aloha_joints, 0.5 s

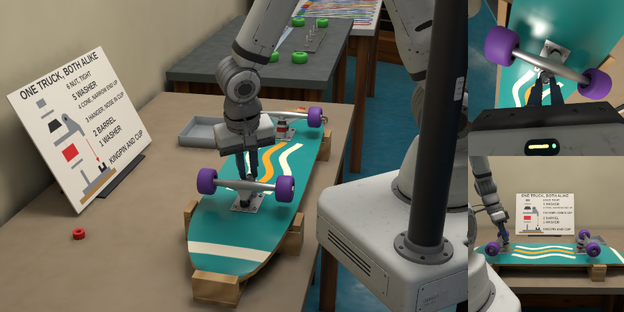R joints -57 20 134 -29 31 -86, 302 275 956, 20 -16 -97, 20 97 -12, 13. Torso joints 553. Base. Camera -651 718 1489, 83 -36 -43, -41 -91 -3
[-1.003, 0.345, 2.336, -0.502, 0.549, -1.507, 0.12, 0.553, 0.000, 0.000, 0.000]

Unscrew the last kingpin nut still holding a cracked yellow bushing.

[-1.010, 0.351, 2.331, -0.510, 0.550, -2.028, 0.08, 0.553, 0.000, 0.000, 0.000]
